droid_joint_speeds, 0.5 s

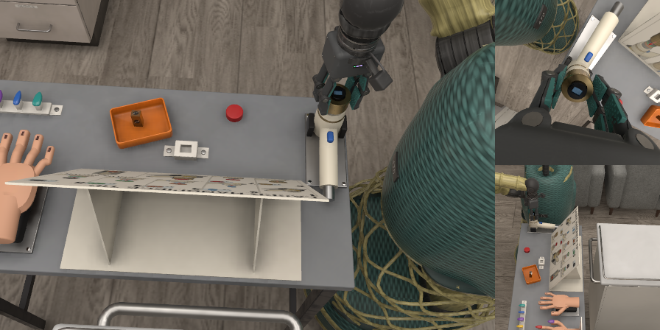R joints 140 40 84 137 136 81 -18, 356 -43 128, 0 1 -100, 94 34 1, 47. Torso joints 395. Camera 489 485 844, 2 -46 -89, -99 -11 4

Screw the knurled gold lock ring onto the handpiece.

[0.42, -0.08, -0.44, 0.00, 0.17, -0.25, 1.72, 0.66, 0.004]
